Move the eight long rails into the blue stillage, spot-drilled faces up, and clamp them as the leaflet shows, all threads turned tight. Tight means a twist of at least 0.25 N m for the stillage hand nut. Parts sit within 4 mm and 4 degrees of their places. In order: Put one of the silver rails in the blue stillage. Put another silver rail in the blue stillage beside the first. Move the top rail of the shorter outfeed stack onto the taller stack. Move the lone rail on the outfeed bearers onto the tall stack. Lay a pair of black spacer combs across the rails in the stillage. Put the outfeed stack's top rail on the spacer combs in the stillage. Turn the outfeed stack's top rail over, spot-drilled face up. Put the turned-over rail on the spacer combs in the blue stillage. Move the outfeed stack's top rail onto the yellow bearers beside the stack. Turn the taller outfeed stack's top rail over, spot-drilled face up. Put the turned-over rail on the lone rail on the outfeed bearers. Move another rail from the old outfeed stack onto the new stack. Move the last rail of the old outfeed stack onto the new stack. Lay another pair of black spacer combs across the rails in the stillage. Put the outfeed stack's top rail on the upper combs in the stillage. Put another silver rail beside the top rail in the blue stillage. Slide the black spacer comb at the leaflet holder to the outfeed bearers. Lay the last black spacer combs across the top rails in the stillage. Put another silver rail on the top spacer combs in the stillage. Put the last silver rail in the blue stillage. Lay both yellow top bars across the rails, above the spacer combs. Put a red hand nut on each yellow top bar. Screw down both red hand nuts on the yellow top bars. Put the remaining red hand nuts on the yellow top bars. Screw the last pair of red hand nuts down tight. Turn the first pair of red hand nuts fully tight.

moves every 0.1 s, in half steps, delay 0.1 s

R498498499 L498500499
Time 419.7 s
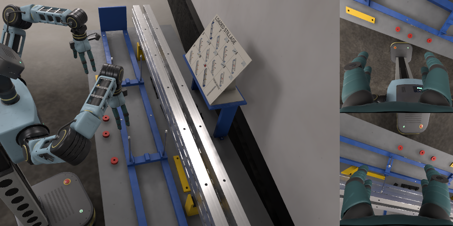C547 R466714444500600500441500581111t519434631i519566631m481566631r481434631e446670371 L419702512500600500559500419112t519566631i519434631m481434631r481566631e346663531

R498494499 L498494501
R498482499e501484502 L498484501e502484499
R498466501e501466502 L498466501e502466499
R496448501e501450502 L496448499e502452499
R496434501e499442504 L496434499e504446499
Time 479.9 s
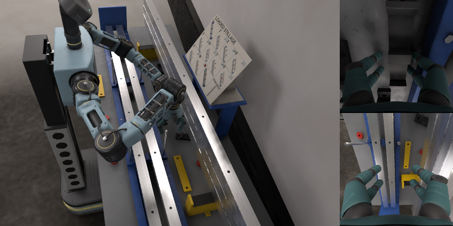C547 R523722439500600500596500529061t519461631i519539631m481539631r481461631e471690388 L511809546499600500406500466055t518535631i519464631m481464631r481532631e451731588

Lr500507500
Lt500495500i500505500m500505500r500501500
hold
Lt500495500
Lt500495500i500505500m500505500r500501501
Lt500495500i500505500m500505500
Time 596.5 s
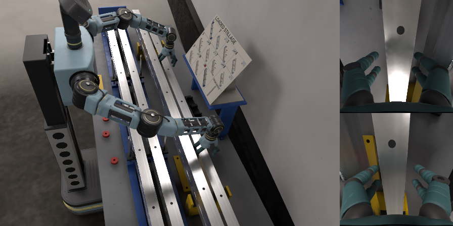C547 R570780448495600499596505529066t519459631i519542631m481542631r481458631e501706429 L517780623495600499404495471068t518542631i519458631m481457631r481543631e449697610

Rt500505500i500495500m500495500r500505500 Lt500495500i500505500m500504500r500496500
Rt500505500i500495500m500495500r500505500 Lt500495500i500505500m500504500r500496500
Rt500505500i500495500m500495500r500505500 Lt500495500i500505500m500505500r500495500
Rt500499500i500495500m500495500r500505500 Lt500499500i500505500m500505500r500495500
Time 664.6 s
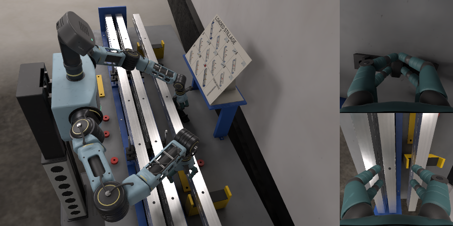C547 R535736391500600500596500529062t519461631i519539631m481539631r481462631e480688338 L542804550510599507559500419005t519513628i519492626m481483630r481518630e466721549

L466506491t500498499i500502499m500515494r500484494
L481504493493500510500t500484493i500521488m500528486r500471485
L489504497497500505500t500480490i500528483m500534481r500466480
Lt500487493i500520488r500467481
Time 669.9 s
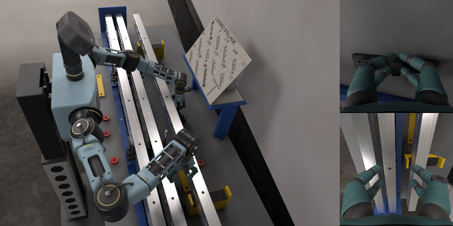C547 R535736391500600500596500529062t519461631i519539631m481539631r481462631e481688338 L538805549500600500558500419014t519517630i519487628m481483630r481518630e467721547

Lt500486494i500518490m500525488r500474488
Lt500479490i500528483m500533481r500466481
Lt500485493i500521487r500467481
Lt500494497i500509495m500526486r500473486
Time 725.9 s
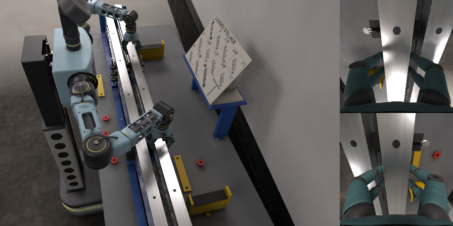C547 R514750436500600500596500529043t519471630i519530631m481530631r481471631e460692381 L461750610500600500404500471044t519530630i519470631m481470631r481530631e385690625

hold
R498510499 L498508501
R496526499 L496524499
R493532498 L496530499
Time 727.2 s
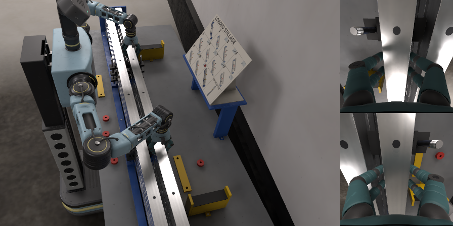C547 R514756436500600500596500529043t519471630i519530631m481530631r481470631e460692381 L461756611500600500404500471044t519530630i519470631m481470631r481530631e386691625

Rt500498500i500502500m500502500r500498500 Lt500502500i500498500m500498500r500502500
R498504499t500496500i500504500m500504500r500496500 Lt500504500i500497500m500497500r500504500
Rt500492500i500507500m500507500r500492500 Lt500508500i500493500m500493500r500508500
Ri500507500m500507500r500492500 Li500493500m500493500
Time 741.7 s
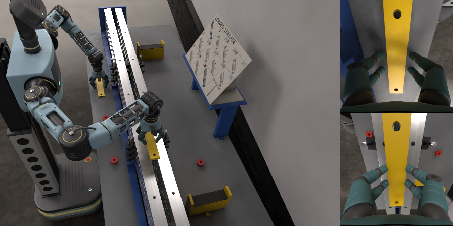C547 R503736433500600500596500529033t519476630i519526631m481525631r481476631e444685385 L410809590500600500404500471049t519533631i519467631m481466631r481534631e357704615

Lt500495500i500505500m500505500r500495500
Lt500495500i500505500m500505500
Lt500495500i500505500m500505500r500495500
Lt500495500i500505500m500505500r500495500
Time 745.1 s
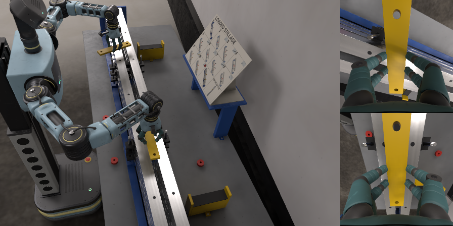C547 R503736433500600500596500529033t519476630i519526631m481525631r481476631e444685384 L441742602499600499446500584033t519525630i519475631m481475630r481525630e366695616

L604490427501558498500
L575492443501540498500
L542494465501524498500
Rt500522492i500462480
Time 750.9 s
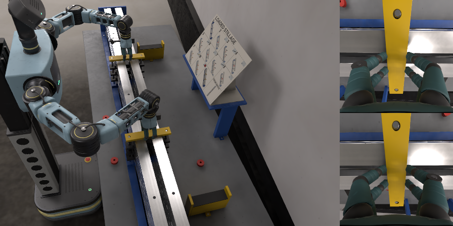C547 R500748449501600500471500596033t519476631i519525630m481525631r481475630e450689391 L456748592501600500471500596033t519525630i519476630m481476630r481525630e383700613

Rt500525490i500464483r500536483
L501504502
hold
L498504501
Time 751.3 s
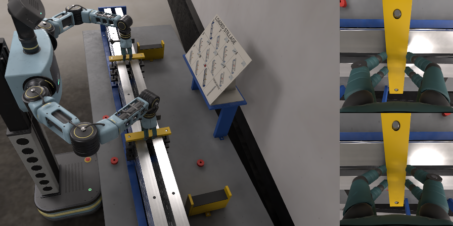C547 R500748449501600500471500596033t519475630i519525630m481525631r481475630e450689391 L456749592501600500471500596033t519525630i519476630m481476630r481525630e383700613

hold
L499498498
L501498498
L503498497
hold
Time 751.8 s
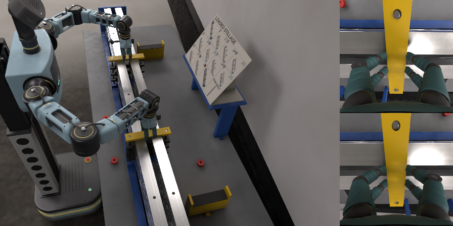C547 R500748449501600500471500596033t519475630i519525630m481525631r481475630e450689391 L456749592501600500471500596033t519525630i519476630m481476630r481525630e383700613

L505498496
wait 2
L506500498
L506500500
L504500501
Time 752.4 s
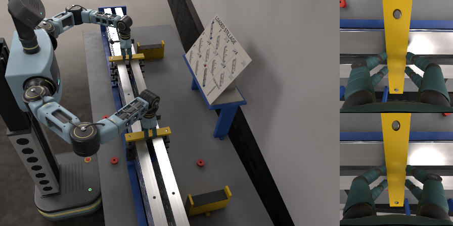C547 R500748449501600500471500596033t519475630i519525630m481525631r481475630e450689391 L456749592501600500471500596033t519525630i519476630m481476630r481525630e383700613

L502502501
L500504500
L502508499
L502510499
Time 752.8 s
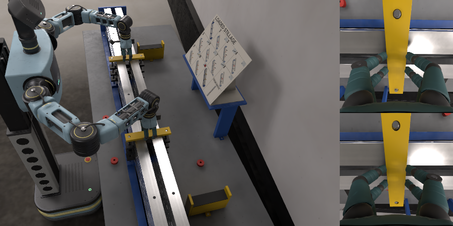C547 R500748449501600500471500596033t519475630i519525630m481525631r481475630e450689391 L456749592501600500471500596033t519525630i519476630m481476630r481525630e383700613

L502510499
L502510499
hold
L504504499
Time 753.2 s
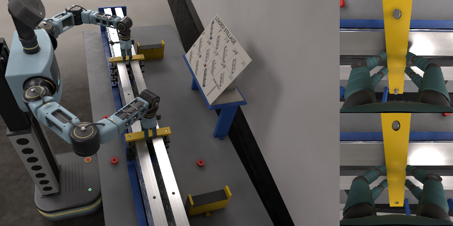C547 R500748449501600500471500596033t519475630i519525630m481525631r481475630e450689391 L456751592501600500471500596033t519525630i519476630m481476630r481525630e383701613

hold
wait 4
L506502498
L508502498
L508502498
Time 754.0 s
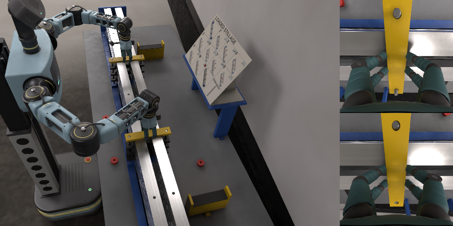C547 R500748449501600500471500596033t519475630i519525630m481525631r481475630e450689391 L456751592500600500471500596033t519525630i519476630m481476630r481525630e383701613

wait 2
R502516501
R502512501
R504506501e501492502
R504502501
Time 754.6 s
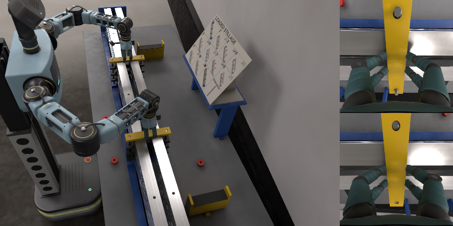C547 R500748449501600500471500596033t519475630i519525630m481525631r481475630e450689391 L456751592500600500471500596033t519525630i519476630m481476630r481525630e383701613

hold
R505502503
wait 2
R503504503
hold
R501504504
R501504502
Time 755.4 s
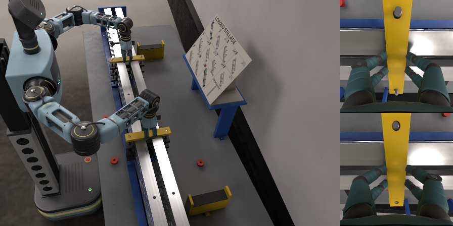C547 R500748449500600500471500596033t519475630i519525630m481525631r481475630e450688392 L456751592500600500471500596033t519525630i519476630m481476630r481525630e383701613

hold
R500504500
R502504499
hold
R504504499
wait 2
R506504500
hold
R505504503
R504506501
R502508501
R502512501
R502516501
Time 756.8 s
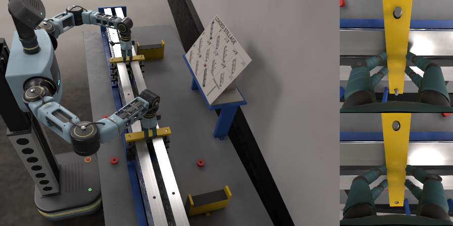C547 R500748449501600500471500596033t519475630i519525630m481525631r481475630e450688392 L456751592500600500471500596033t519525630i519476630m481476630r481525630e383701613

R502520501
R502522501
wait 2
R504518501
R504512501
R504506501
R504502501
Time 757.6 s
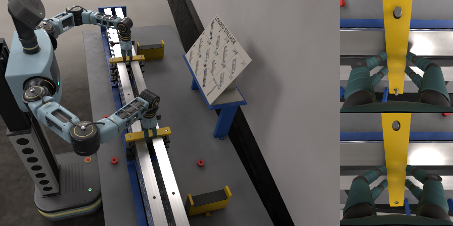C547 R500748449501600500471500596033t519476630i519525630m481525631r481475630e450688392 L456751592500600500471500596033t519525630i519476630m481476630r481525630e383701613

hold
R505502503
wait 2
R505502505
R504502505
hold
R501502504
hold
R499502502
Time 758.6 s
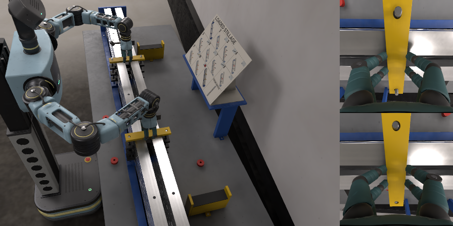C547 R500748449500600500471500596033t519475630i519525630m481525631r481475630e450688392 L456751592500600500471500596033t519525630i519476630m481476630r481525630e383701613

R498502501
R500502500
hold
R501502498
hold
R503502497
R506502498
hold
R506504500
hold
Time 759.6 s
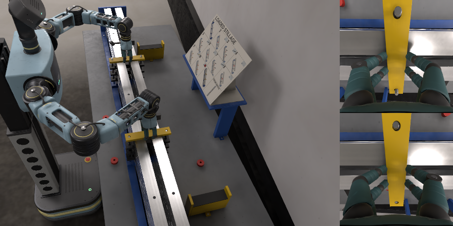C547 R500748449500600500471500596033t519476630i519525630m481525631r481475630e450688391 L456751592500600500471500596033t519525630i519476630m481476630r481525630e383701613

R504502501
R504504501
R502506501
R502510501
R502512501
R502516501
R502520501
R502522501
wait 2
R504518501
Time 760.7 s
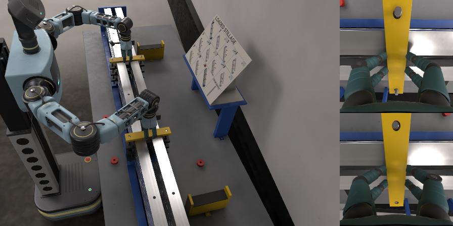C547 R500748449501600500471500596033t519476630i519525630m481525631r481475630e450689391 L456751592500600500471500596033t519525630i519476630m481476630r481525630e383701613

R504512501
R504506501
R504502501
hold
R507502502
R507502504
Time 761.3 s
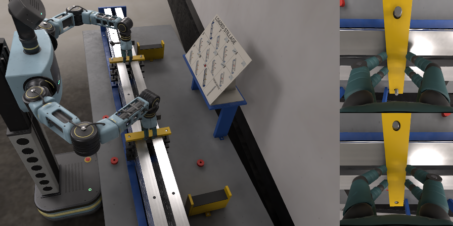C547 R500748449500600500471500596033t519476630i519525630m481525631r481475630e450689392 L456751592500600500471500596033t519525630i519476630m481476630r481525630e383701613

hold
R505504505
R504504505
R502504506
hold
R499502504
hold
R499504502
R498504501
hold
R499504498
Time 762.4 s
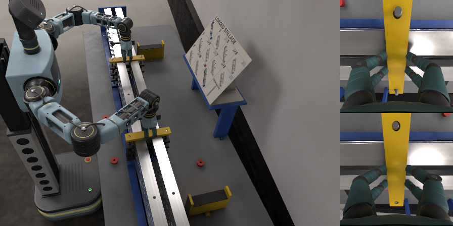C547 R500748449501600500471500596033t519476630i519525630m481525631r481475630e450689391 L456751592500600500471500596033t519525630i519476630m481476630r481525630e383701613

R501502498
hold
R503504497
R505504496
R506504498
R508504500
hold
R509502502
R507504502
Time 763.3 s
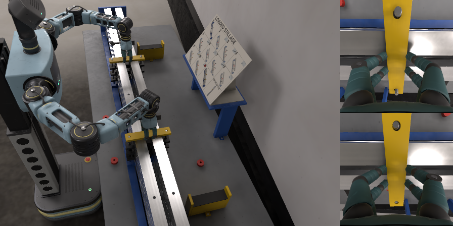C547 R500748449500600500471500596033t519476630i519525630m481525631r481475630e450689392 L456751592500600500471500596033t519525630i519476630m481476630r481525630e383701613

R504504501
R502506501
R502508501
R502512501
R502516501
R502520501
R502522501
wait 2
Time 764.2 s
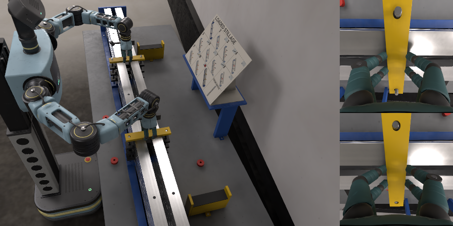C547 R500748449501600500471500596033t519476630i519525630m481525631r481475630e450689391 L456751592500600500471500596033t519525630i519476630m481476630r481525630e383701613

R504514501
R504504501
R502494501
R502484501
R502476501
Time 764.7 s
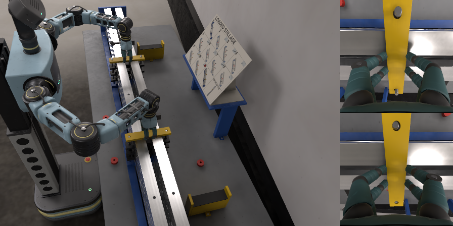C547 R500748449500600500470500596033t519476630i519525630m481525631r481475630e450689392 L456751592500600500471500596033t519525630i519476630m481476630r481525630e383701613

R502468501
R502464501
R502466501
hold
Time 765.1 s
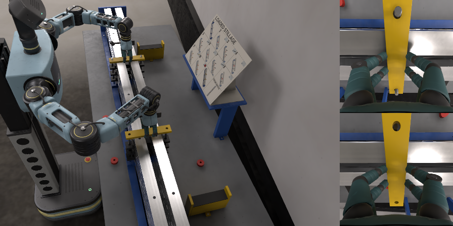C547 R500743449500600500471500596033t519476630i519525630m481525631r481475630e450688392 L456751592500600500471500596033t519525630i519476630m481476630r481525630e383701613

R500488500
hold
hold
hold
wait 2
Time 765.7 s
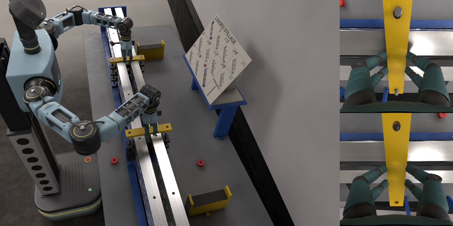C547 R500742449500600500471500596033t519476630i519525630m481525631r481475630e450687392 L456751592500600500471500596033t519525630i519476630m481476630r481525630e383701613

R499500496
Re497494497
hold
hold
hold
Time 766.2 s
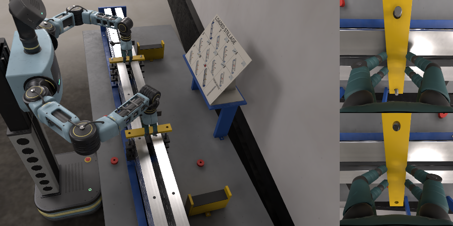C547 R500742449500600500471500596033t519476630i519525630m481525631r481475630e450687391 L456751592500600500471500596033t519525630i519476630m481476630r481525630e383700613

hold
hold
R498498499
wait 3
R498506501
R499516502
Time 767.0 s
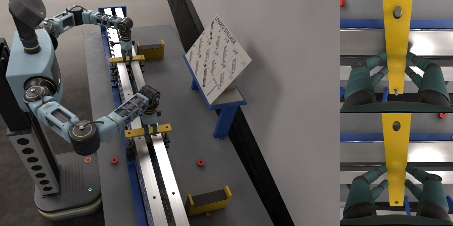C547 R500742448500600500471500596033t519476630i519525630m481525631r481475630e450687391 L456751592500600500471500596033t519525630i519476630m481476630r481525630e383700613

R498520501
R500518500
R500516500
R500514500
